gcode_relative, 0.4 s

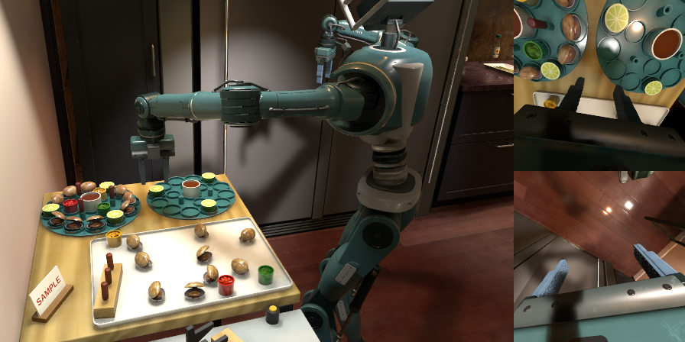R 324 -451 258, 0 0 -100, 0 100 0, 110. L 532 405 117, 0 0 -100, -77 -64 0, 50. Base. Camera -159 1307 671, 36 -83 -42, -91 -41 4

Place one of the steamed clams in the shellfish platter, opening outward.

T2 G91 G1 X-57.3 Y77.8 Z-0.5
